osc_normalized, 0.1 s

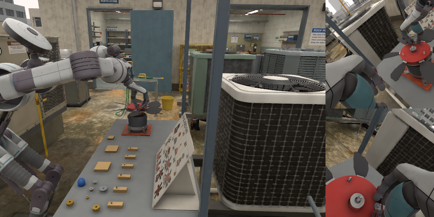R 745 87 209, 0 0 -100, 100 5 0, 20, tips 21 37 153, 34 78 155, 9 78 154. L 637 413 330, 1 0 -100, -89 46 0, 27, tips 21 -35 153, 34 -81 155, 9 -82 155. Base. Camera 752 -1294 637, 10 94 -31, 99 -10 2

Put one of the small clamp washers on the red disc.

[0.000, 0.000, 0.027, 0.000, 0.000, 0.000, 0.62, 0.000, 0.000, 0.000, 0.000, 0.000, 0.000, 0.000, 0.000, 0.000, 0.000, 0.000, 0.000, 0.000, 0.000, 0.000, 0.55, 0.000, 0.000, 0.000, 0.000, 0.000, 0.000, 0.000, 0.000, 0.000, 0.000, 0.000, 0.000]
